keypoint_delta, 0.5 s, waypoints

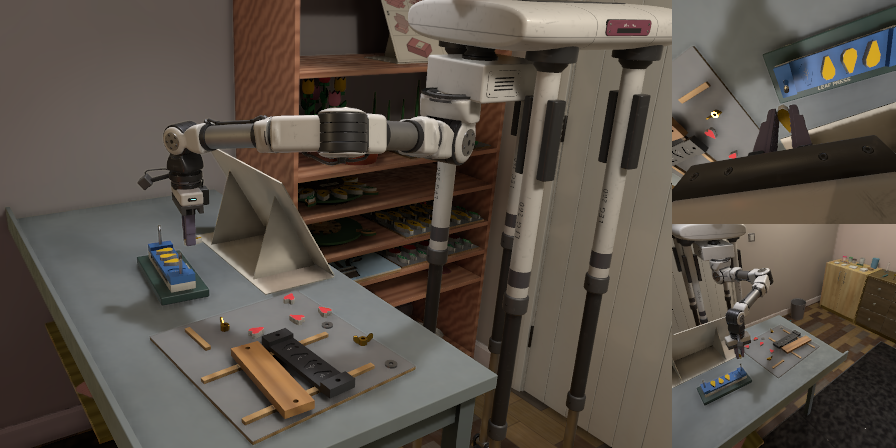R -306 532 1307, 1 100 0, -40 0 92, 16. Base. Camera 677, 1 35 94, 100 -3 0

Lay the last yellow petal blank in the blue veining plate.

R453553530494501504502500497 B500500500
